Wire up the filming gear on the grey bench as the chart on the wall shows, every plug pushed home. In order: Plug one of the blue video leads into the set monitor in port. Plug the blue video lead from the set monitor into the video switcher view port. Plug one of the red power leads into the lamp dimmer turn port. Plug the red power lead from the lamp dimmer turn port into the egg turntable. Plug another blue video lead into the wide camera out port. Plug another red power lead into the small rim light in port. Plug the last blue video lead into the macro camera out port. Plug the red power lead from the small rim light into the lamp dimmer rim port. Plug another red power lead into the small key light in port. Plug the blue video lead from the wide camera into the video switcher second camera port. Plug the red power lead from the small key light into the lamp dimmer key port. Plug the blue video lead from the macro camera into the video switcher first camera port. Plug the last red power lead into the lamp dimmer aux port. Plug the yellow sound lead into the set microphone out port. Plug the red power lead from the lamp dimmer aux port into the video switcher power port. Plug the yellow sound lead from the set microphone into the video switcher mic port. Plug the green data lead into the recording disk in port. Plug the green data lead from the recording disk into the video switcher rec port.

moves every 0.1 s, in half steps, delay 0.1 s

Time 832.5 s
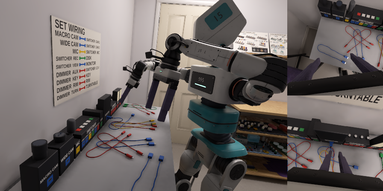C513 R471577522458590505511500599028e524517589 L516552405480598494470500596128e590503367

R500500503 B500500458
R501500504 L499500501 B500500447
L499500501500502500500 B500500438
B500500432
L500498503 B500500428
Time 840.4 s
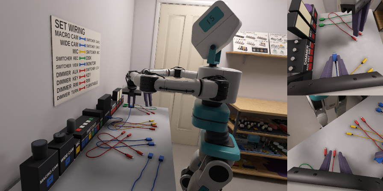C513 R520597575521594473421500439028e577530617 L486591545498590543600500504019e511530447

L476466412499456499500
L474472411499454499500
L474476411499452499500e513472427
L476484409500452500500e516476433
L477492408499452499500e518484436
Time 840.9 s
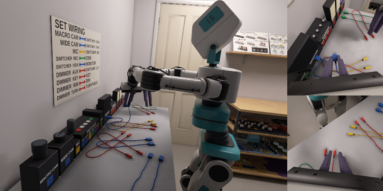C513 R520597575521594473421500439028e577529617 L479582520480590538588500547019e512522424

L477502408499452499500e519492443
L475508408499452499500e520500445
L477516408500452500500e522500449
L479522407499452499500
L479528409499454499500
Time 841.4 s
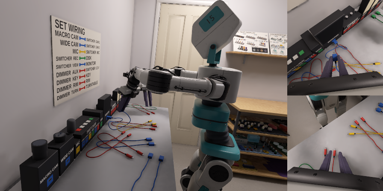C513 R520597575521594473421500439028e577529617 L473585495465590525558500581019e518520407

L479534409499454499500
L477540411499456501500
L476542415499456501500
L468548430500462500500
L456554453500476500500e497514505
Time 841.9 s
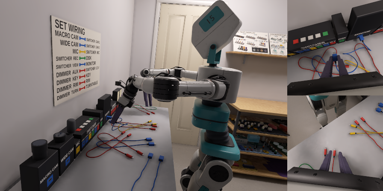C513 R520597575521594473421500439028e577529617 L466595471458591508519500598019e523525397

L456550477500488500500
L465534494
L480520502499498501500
hold
L499500501
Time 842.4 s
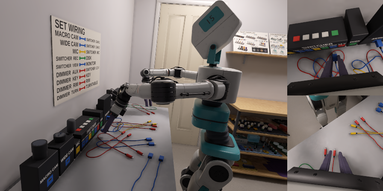C513 R520597575521594473421500439028e577529617 L457605466458591504510500600019e522528399

hold
hold
hold
R500510500500500500494 L489500499501502504500
R501524499 L479500500501502507500
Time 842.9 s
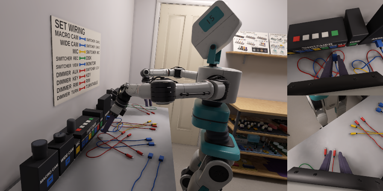C513 R520597575521594473421500439028e577529617 L457604466457590504510500599019e522528399

R501536499500498500500 L479502500501500504500
R501542499 L481500503
R500546500 L484500503
R500544500e492514494 L486500502
R500534500500500500500 L486498499
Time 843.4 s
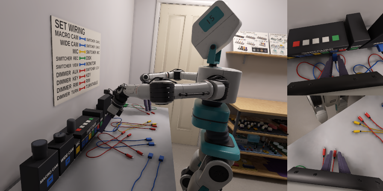C513 R520608575521594473421500438022e577534616 L452605467455589505510500599019e521529401

R501526499 L484498500
R500520500500500500500 L476496503
R497514500 L469496504
R497508500 L469496504
L481498503
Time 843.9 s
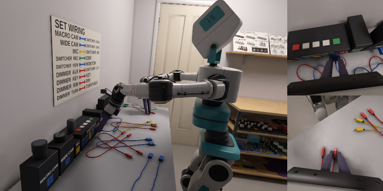C513 R521613574521594473422500438022e576536615 L449605467457590504510500599019e520529403

L491498502
L503498500
L506498500
hold
hold
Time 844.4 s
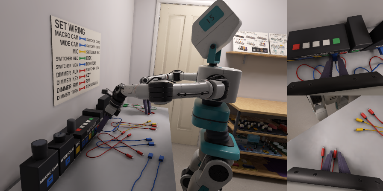C513 R520613574522594473422500438021e576536615 L449605467455589505510500599019e520529402

L500500500500500500500
hold
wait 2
R499504501500500500478 L500500500500500500510
L500500500500500500509
hold
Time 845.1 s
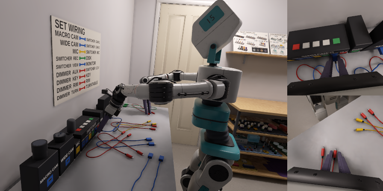C513 R520613574522594473422500438022e576536615 L449605467455589505510500599019e520529402

hold
L501498499
R501490501 L507488499
R500474500 L511474498
R492446497500512500500 L517458480499502493500
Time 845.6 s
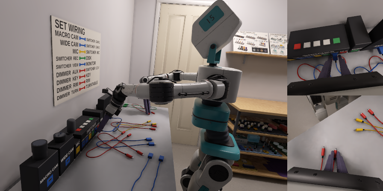C513 R520612574522594473422500438011e576536615 L450603466455589505510500599028e521529401

R483428493500526500500 L518450454500502484500
R471440491500544500500 L513462430499502477500
R461470489500560500500e505482506 L507480414496504471500
R454490487500568500500 L501490408496504469500
R451496487500568500500 L499494405495504467500e501492499
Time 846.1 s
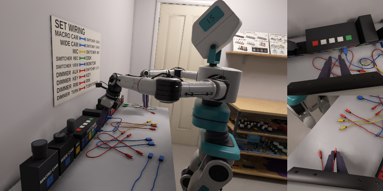C513 R513599572510594467404500472011e578531617 L453594450472596504513499599028e525525394

R453496489500568500500 L499494405493504468500e497488508
R454498490500568500500 L500498406493504471500e491492514
R454498493500568500500 L500508412496504477500
R451494493499570501500 L499522423497502484500
R455500492500570500500 L499528442
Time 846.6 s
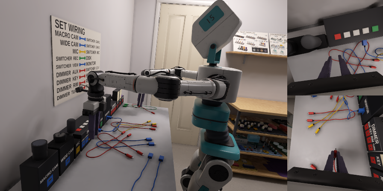C513 R500598570488594468407501536011e578529617 L453594425498600501516499599028e524523396

R455498494500568500500 L498522464
R455496494501568501500e487482488 L500512482
R455496494501570501500e480482483 L500504494
R456496496500570500500e474482477
R458498497500570500500e469484471
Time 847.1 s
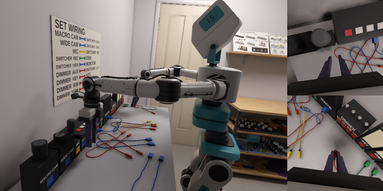C513 R488597568472594481443500582011e574526614 L453598418500600500516500599028e525526395

R455498497500570500500e461488462
R455502497500568500500e456490453
R449518500500554500500
R443534502500536500500
R452536503499520501500
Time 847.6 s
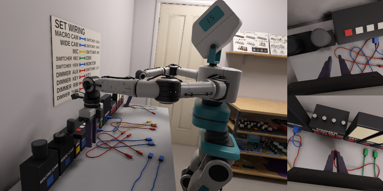C513 R474600567467594501504500600011e563524603 L453598418500600500516500599028e525526395

R464528502 L500500500
R481516503
hold
hold
hold
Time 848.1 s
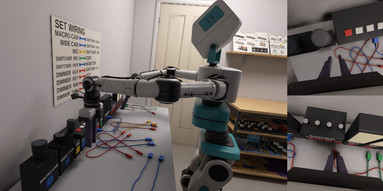C513 R468605568466594503510500600011e558528596 L453598418500600500516500599028e525526395

hold
hold
R487500503501500504500 L500510500500498500488
R474500507501500507500 L500522500500496500500
R474500504501500504500 L500536500499492499500
R481500503 L500544500500492500500
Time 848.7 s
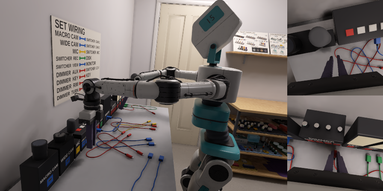C513 R464605569464593503510500600011e558529595 L453601418500600500514500599016e525527395

R484500503 L500546500500492500500
R484498500 L500542500500494500500
R484498500 L500534500
R484498500 L499526499
R477498501500500503500 L500520500
